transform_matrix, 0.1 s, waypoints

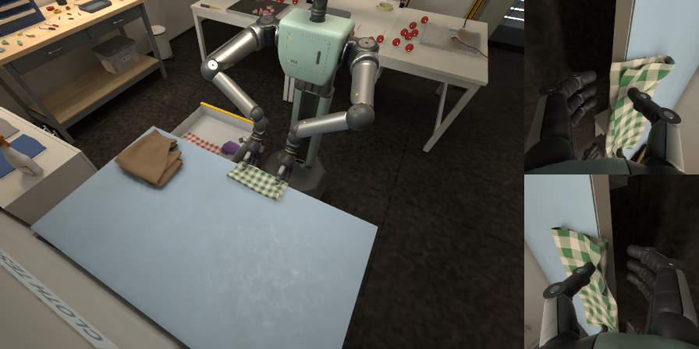R 531 -99 796, 64 0 -77, -77 0 -64, 47, tips 0 -34 145, 23 31 146, 0 31 147, -23 31 147. L 529 93 796, 63 0 -77, 77 0 63, 47, tips 0 33 145, 23 -31 147, 0 -31 147, -23 -31 147. Base. Camera 1218 370 1824, -53 -29 -80, -49 87 0
right matrix: 0.002 -0.772 0.636 0.531 -1.000 -0.005 -0.003 -0.099 0.005 -0.636 -0.772 0.796; gripper: 0.047; thumb: 0.000 -0.034 0.145; index: 0.023 0.031 0.146; middle: 0.000 0.031 0.147; ring: -0.023 0.031 0.147
left matrix: 0.003 0.773 0.634 0.529 1.000 -0.003 -0.002 0.093 0.001 0.634 -0.773 0.796; gripper: 0.047; thumb: 0.000 0.033 0.145; index: 0.023 -0.031 0.147; middle: 0.000 -0.031 0.147; ring: -0.023 -0.031 0.147
base: 0.000 0.000 0.000

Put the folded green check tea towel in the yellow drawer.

right matrix: 0.002 -0.626 0.780 0.525 -1.000 -0.005 -0.002 -0.099 0.005 -0.780 -0.626 0.789; gripper: 0.045; thumb: 0.000 -0.031 0.145; middle: 0.000 0.030 0.147; ring: -0.023 0.032 0.147
left matrix: 0.003 0.629 0.778 0.523 1.000 -0.003 -0.001 0.093 0.002 0.778 -0.629 0.789; gripper: 0.045; thumb: 0.000 0.031 0.145
